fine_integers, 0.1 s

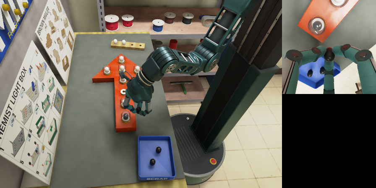R 501 119 128, 0 0 -100, -100 7 0, 15, tips 0 -15 152, 14 8 151, -14 8 152. Base. Camera 678 545 751, -26 -60 -76, -94 33 6
50139,11888,12812,21451,-22919,23,1476,0,-1479,15206,1398,807,15131,-1394,805,15181,0,0,0

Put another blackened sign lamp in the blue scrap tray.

49813,17102,12804,22431,-21962,25,51,0,279,14275,-540,-357,13899,592,-387,13906,4,0,4
